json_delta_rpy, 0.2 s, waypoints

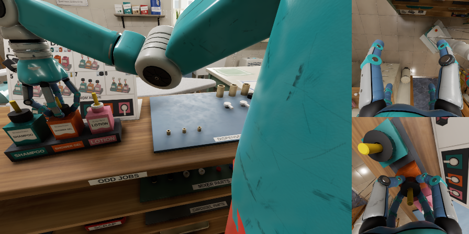R 548 -189 109, -1 1 -100, -45 -89 0, 34, tips 0 -23 123, 24 0 123, 0 24 123, -24 0 123. L 436 285 323, 0 0 -100, 0 -100 0, 126, tips 0 73 123, 73 0 123, 0 -73 123, -73 0 123. Base. Head -58 31. Camera 124 -76 280, 45 -73 -52, -85 -53 0

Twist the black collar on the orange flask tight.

{"right": {"position": {"x": -0.1, "y": -0.6, "z": -1.5}, "rotation": {"roll": -0.1, "pitch": 0.3, "yaw": 7.4}, "grip": 0.28, "thumb": {"thumb_x": 0.0, "thumb_y": -1.5, "thumb_z": 0.0}, "index": {"index_x": 1.5, "index_y": 0.0, "index_z": 0.0}, "middle": {"middle_x": 0.0, "middle_y": 1.6, "middle_z": 0.1}, "ring": {"ring_x": -1.6, "ring_y": 0.0, "ring_z": 0.0}}, "left": {"position": {"x": 0.0, "y": -0.3, "z": 0.1}}}
